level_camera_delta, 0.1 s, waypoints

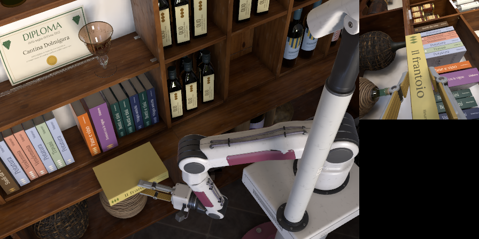R -201 1371 772, -96 0 29, 0 -100 0, 45. Camera 1396, -4 78 62, 100 5 0

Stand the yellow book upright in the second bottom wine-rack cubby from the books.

R500499500500500501511
